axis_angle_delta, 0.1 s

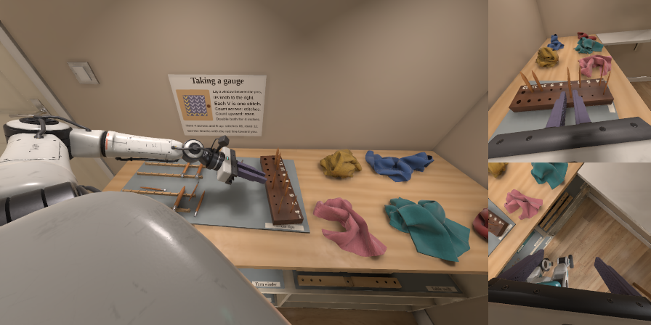R 274 -280 331, 15 4 -99, -29 -95 -8, 128. L 478 285 113, 63 -59 -51, -67 -74 3, 17. Base. Head 42 41. Camera 132 57 544, 56 51 -66, 67 -74 0

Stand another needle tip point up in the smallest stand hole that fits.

right position: 0.0 0.0 0.0
left position: -0.6 0.5 0.6; rotation: -0.30 0.62 0.73 7.6; gripper: 1.2
base: 0.0 0.0 0.0
head: -0.1 0.0
